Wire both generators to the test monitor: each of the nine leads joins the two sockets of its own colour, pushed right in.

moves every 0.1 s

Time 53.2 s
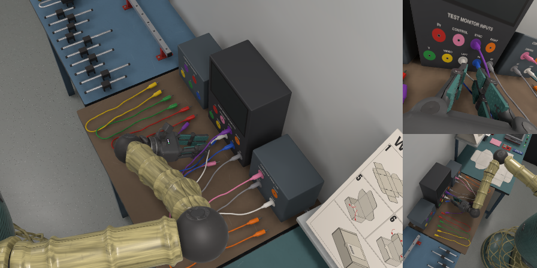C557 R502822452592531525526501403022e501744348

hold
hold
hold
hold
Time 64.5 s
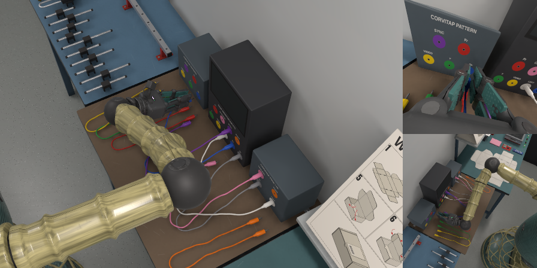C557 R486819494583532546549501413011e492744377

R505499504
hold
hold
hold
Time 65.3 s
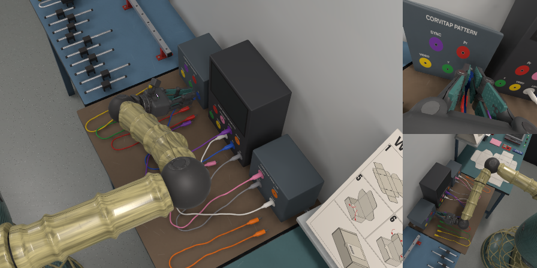C557 R490819497583532546548501412011e492744378

R508499505
R510499505501500499500
R511499506501500498500
R512499507
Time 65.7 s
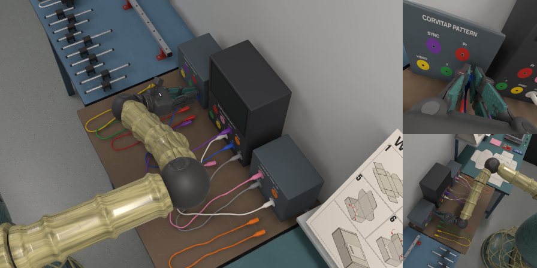C557 R491819498583532546548501413011e492744378

R512499506
R508500504
R503499502501500499500
R499499499
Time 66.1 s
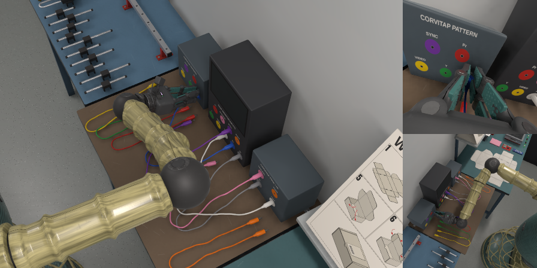C557 R493819499583532546549501413011e492744378

R499499499500500500500
R499499499
hold
hold
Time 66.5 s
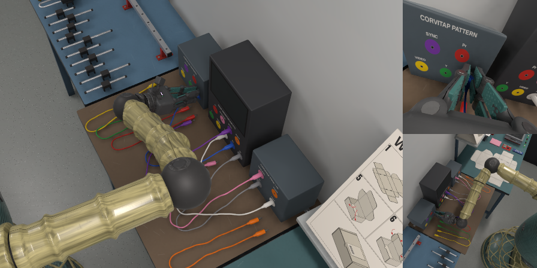C557 R493819499583532547549501413011e492744377

R499499499500500500511
hold
hold
hold
hold
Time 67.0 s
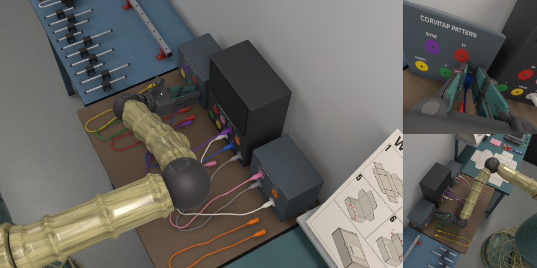C557 R492819498583532547549501413022e492744377

R499500500
hold
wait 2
R496490498
R493482493
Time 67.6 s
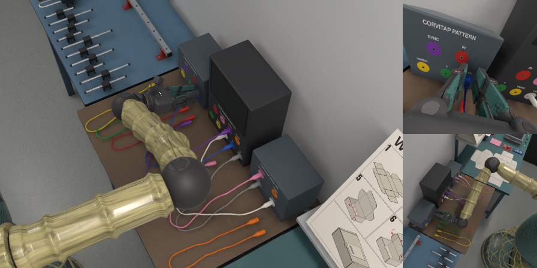C557 R491816498583532547549501413022e492743377

R490487477
R490500461e508493477
R490509454
R490511456
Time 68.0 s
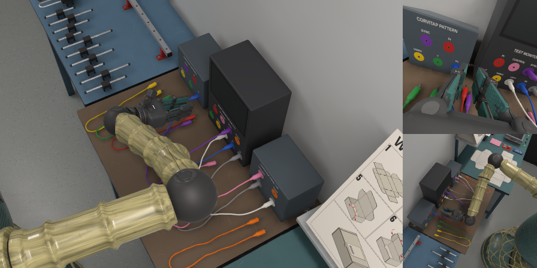C557 R487816484582532547549501413022e496740368

R491509464
R494509474
R497514486
R499518496
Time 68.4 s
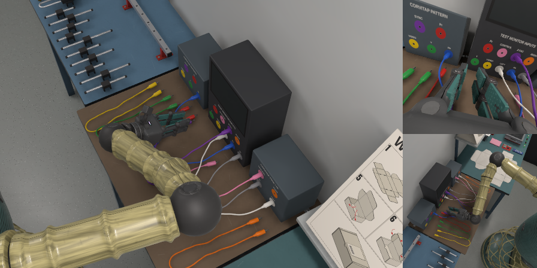C557 R485821472583532547549501413022e498742361

R497513506
R494505510
R494500509
R496500506
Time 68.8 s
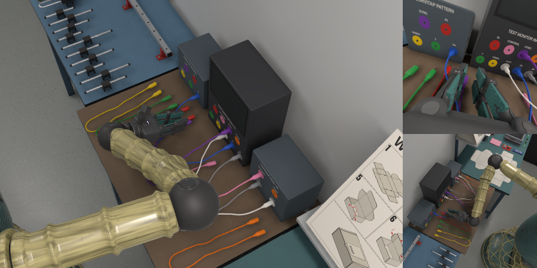C557 R483823475583532546549501413022e497745365

R498500503
hold
hold
hold
R500500500500502499491
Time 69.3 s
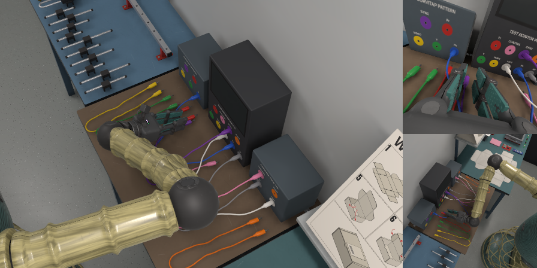C557 R482824476583532546549501413022e497745366

R500501500500504499500
R499504500
R499507500500502500500
R500507500
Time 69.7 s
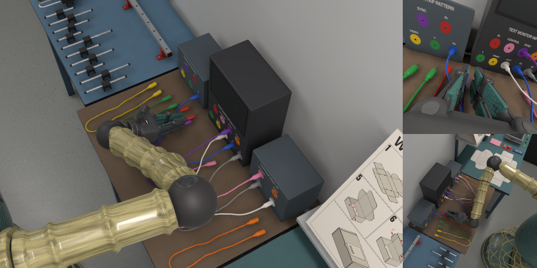C557 R482825476585531543545501411013e496748368

R500505501500500500500
hold
hold
R500500499500500500487
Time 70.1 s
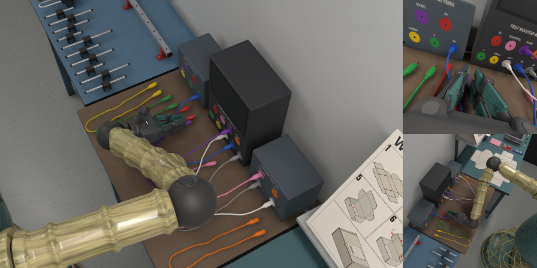C557 R482826476585531543545501411013e496749369

hold
R500500500
hold
hold
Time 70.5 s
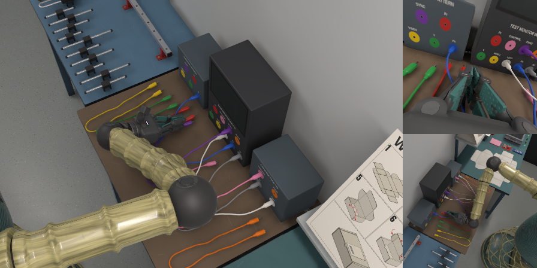C557 R482827476585531543545501411002e496749368

hold
R502497496
R504496492
R504498492
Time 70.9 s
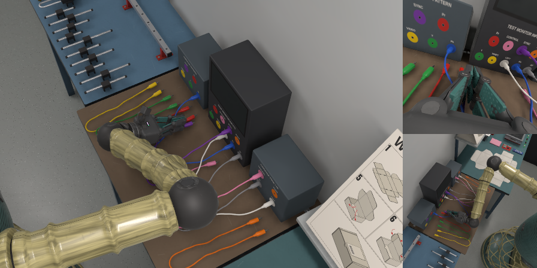C557 R483826474585531543545501411002e497748366

R503502494500500500519
hold
hold
hold
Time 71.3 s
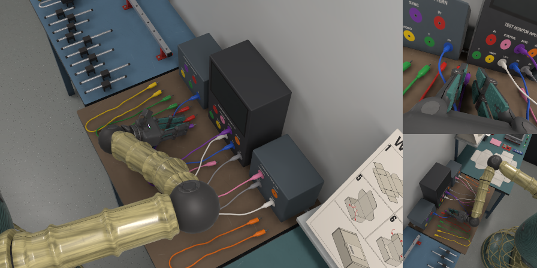C557 R484826473585531543545501411022e497748365

hold
hold
R496490499e500491500
R492481500e499485502
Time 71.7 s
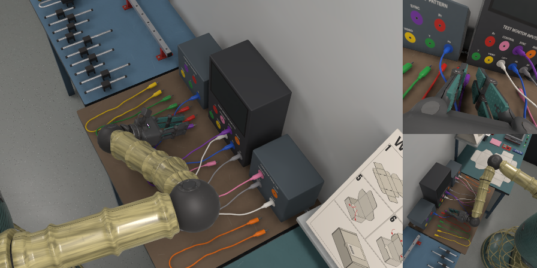C557 R484825472585531543545501411022e497747365

R489478515
R487482532500499500500
R485489543
R484496544500498500500
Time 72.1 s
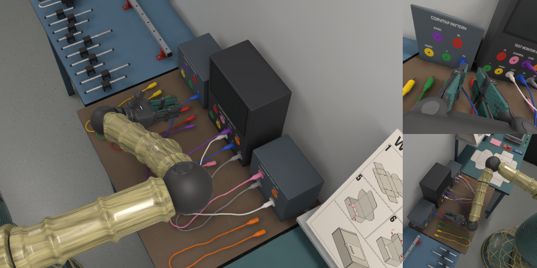C557 R477817486584531544546501411022e494743374

R487506535
R491514525
R495516513
R498512505
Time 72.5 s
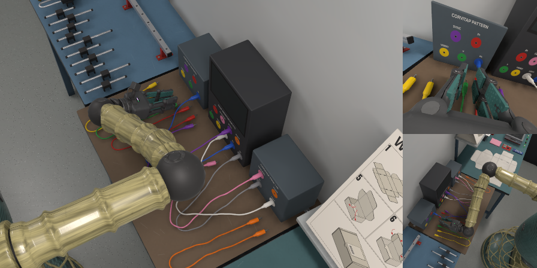C557 R474822496584531545547500412022e489748384

R500506501
hold
hold
hold
R499504499
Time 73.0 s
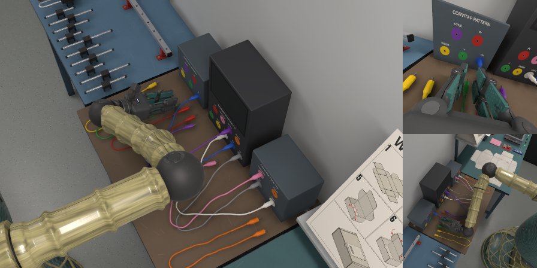C557 R474823496584531545547501412022e489750385

R499508500
R500509500
R500506500
R500503500
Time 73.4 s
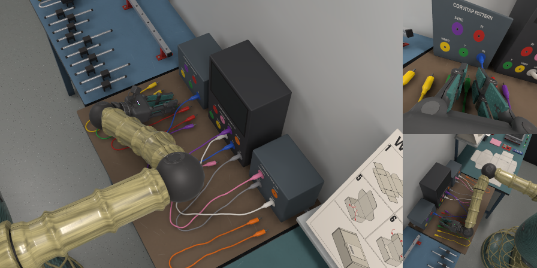C557 R474826496584531545547501412022e489752385

hold
hold
R499500500500500500478
hold
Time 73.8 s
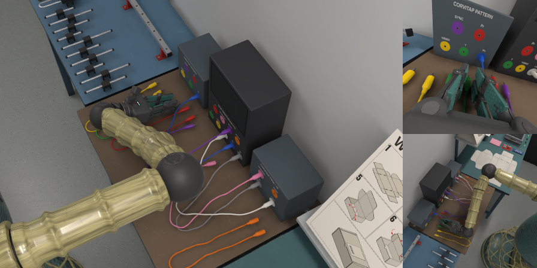C557 R474827496584531545547501412012e489752385

hold
hold
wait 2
R502487498e502489497
R505475496
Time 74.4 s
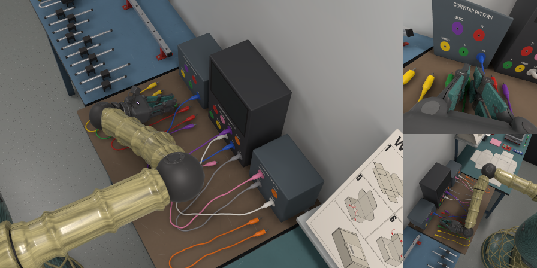C557 R474825495584531545547501412011e489750385

R512469489
R520473481500499500500
R528485474
R532500469
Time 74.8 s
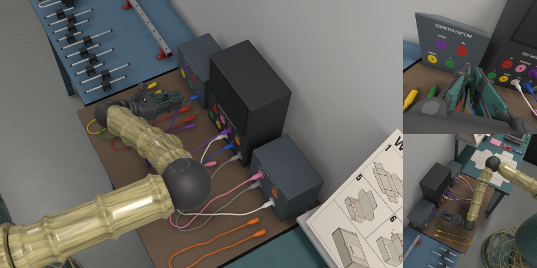C557 R482815488583531546548501412011e494742373

R532508471
R528509475e509495471
R522506482e507496476
R517503489e505499482
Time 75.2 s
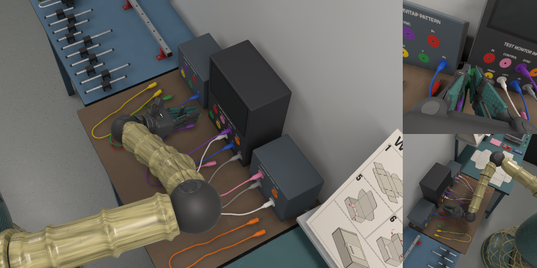C557 R494818477583531546549501413011e498740360

R513501496500500500500e502498492
R509500502e501498497
R504500503
hold
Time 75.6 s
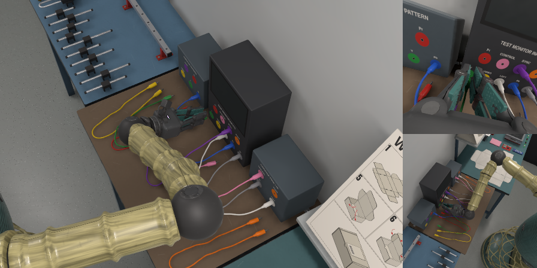C557 R498818476583531546548501413011e499740358

hold
R503499502
R507500504
R509500505
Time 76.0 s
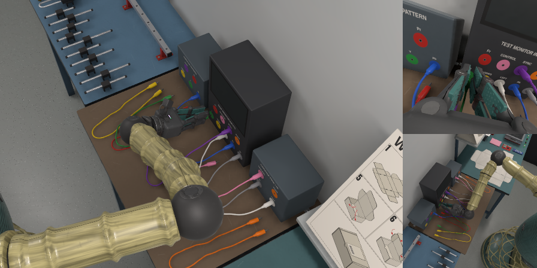C557 R500818477583531546548501412011e499740358

R510500506501500499500
R512499507
R512499507501500498500
R511499506
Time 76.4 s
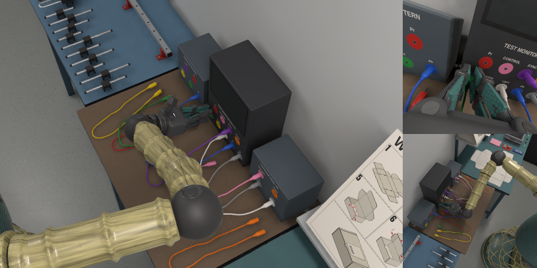C557 R503818479583531546548501412011e499741359

R508499504
R504499502501500499500
R500499500500500500500
hold
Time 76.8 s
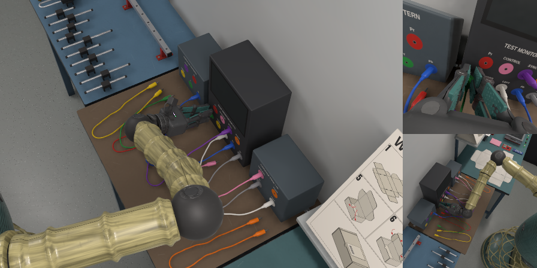C557 R503818479583531546549501413011e499740358

R499499500
hold
hold
R500499500500500500511
hold
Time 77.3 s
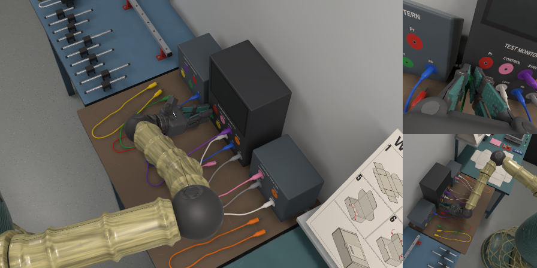C557 R503818479583531546548501413014e499740358

hold
hold
hold
R499500500
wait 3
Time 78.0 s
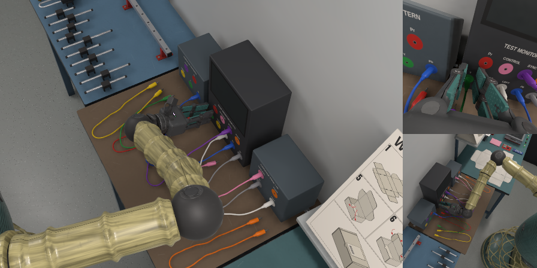C557 R503818479583531546548501413022e499740358

R496490498
R491482499500499500500
R479486510500496500500
R468498522500493500500
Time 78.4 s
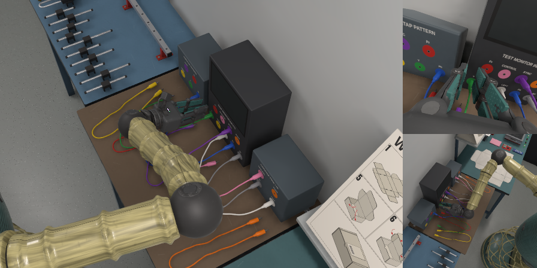C557 R498813480582531549551501414022e498737359

R462504530500491500500
R460504531500490500500e491501529
R459504531500490500500
R459506531500490500500
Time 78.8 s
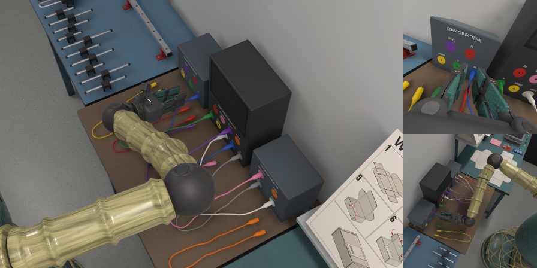C557 R479815495573531561564501423022e495738371

R461511530500490500500
R463513529500491500500
R468513524500492500500
R474511519500493500500
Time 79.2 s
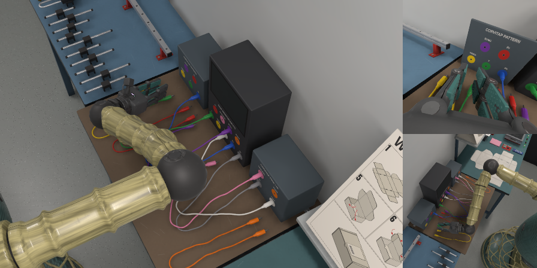C557 R464821506565531569573501431022e490744382

R485509512501495500500e494505512
R493508505
R498505501
R499501500
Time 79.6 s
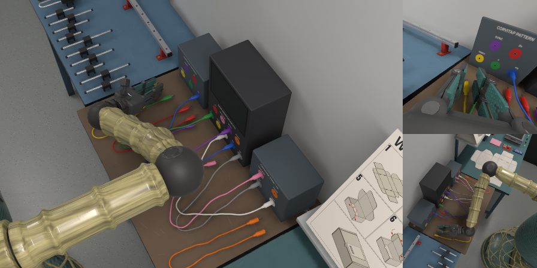C557 R462823509563531571575501434022e488745386

hold
hold
R500503500499496500500
R501506499499492500500
R502508498500494500500
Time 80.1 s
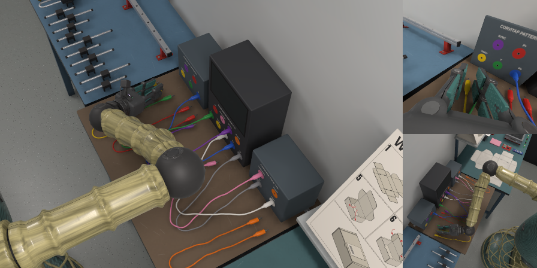C557 R461825509559531575578501438022e489745384

R502508499
R500505500
R500502500
hold
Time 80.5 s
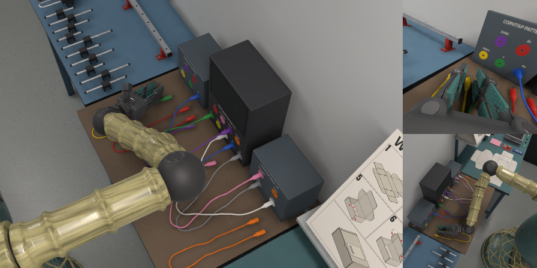C557 R462827508557531576580501439022e490746383

R500500500500500500478
hold
hold
hold
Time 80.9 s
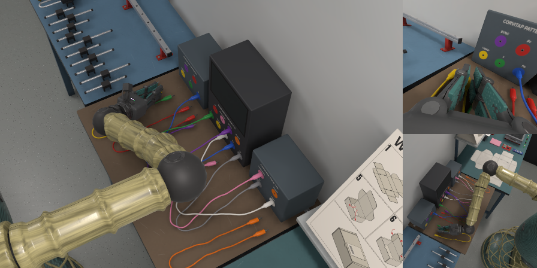C557 R462827508557531576580501439011e490747383

hold
hold
R502488497500501500500
R507478492500502500500
